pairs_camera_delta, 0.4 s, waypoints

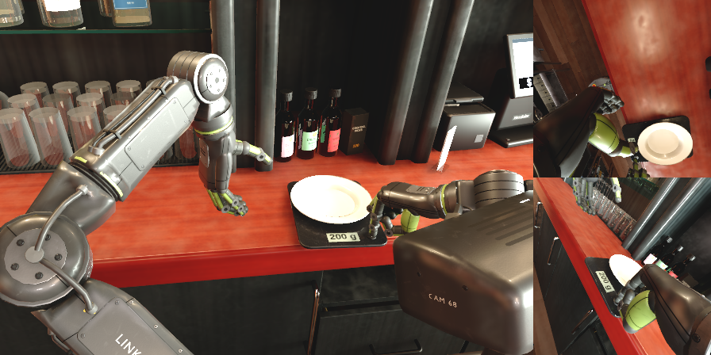R 205 100 757, -33 70 64, -68 -64 35, 0, tips 21 45 80, 18 48 124, 6 44 75, -10 40 67, -22 38 60. L -28 5 706, 68 33 66, 57 -80 -18, 73, tips 15 -3 124, 21 -90 126, 4 -91 126, -13 -91 121, -28 -92 108. Camera 1628, 3 -84 -55

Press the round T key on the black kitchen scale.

R: position x=+0 y=+3 z=+2 thumb thumb_x=+1 thumb_y=+0 thumb_z=+1 index index_x=-1 index_y=+1 index_z=+0 middle middle_x=+0 middle_y=+0 middle_z=+0 ring ring_x=+0 ring_y=+0 ring_z=+0 little little_x=+0 little_y=+0 little_z=+1 | L: position x=+0 y=+0 z=+0 grip=-1 thumb thumb_x=+0 thumb_y=+0 thumb_z=+0 index index_x=+0 index_y=+0 index_z=+0 middle middle_x=+0 middle_y=+0 middle_z=+0 ring ring_x=+0 ring_y=+0 ring_z=+0 little little_x=+0 little_y=-1 little_z=+0
